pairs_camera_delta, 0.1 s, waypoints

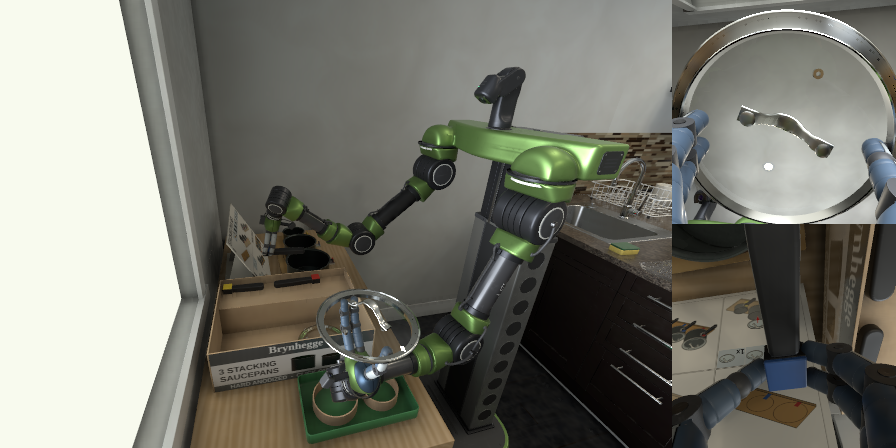R -259 96 1164, -24 91 34, 22 39 -89, 24, tips 0 -19 144, 12 21 146, -12 21 146. L 55 191 571, 3 -91 -40, 41 38 -83, 122, tips 0 72 147, 12 -67 149, -12 -68 149. Base. Camera 768, 3 -92 -40

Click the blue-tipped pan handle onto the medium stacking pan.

R: position x=+18 y=-42 z=+82 rotation rx=+0.3 ry=+1.0 rz=+0.2 grip=-15 thumb thumb_x=+0 thumb_y=+25 thumb_z=-12 index index_x=+0 index_y=-23 index_z=-10 middle middle_x=+0 middle_y=-21 middle_z=-9 | L: position x=+0 y=-1 z=-1 rotation rx=-0.1 ry=+0.0 rz=+0.0 grip=+4 thumb thumb_x=+0 thumb_y=+27 thumb_z=-16 index index_x=+0 index_y=-23 index_z=-11 middle middle_x=+0 middle_y=-23 middle_z=-11 | base forward=+0 left=+0 turn_left=+0.0
